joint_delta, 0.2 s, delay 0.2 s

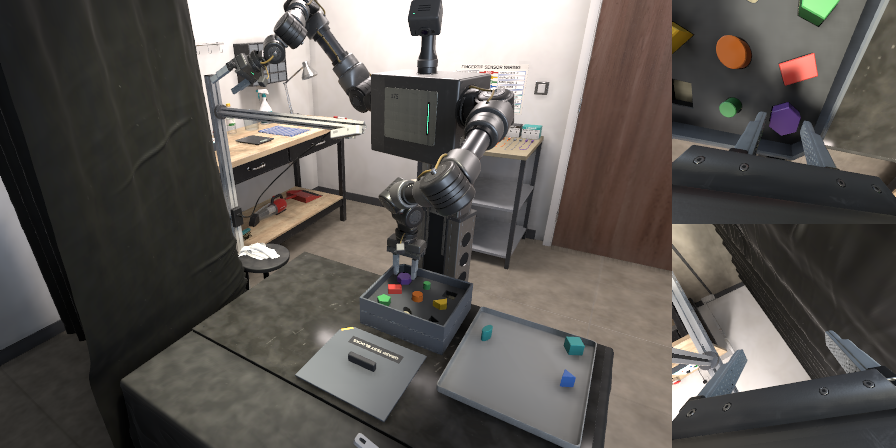R joints 161 32 -147 121 -81 -12 -130, 528 -471 657, 60 -62 -50, 80 44 41, 110. L joints 74 18 -120 122 -68 -32 27, 316 156 99, 0 0 -100, 26 -96 0, 49. Torso joints 859. Base. Camera 1201 874 815, -58 -69 -43, -75 66 -4

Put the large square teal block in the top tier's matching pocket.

R500498501500499501501500 L538620490626477480539500 B500500500
